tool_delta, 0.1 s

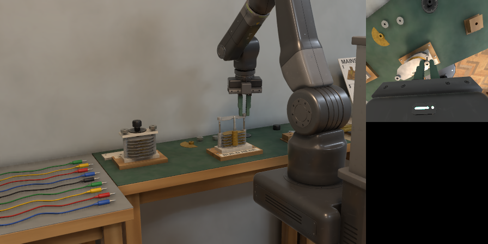R 200 356 1515, 0 99 10, 100 0 1, 13. Base. Camera 494, -1 25 97, 100 3 0

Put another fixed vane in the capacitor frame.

R500500505500500500487
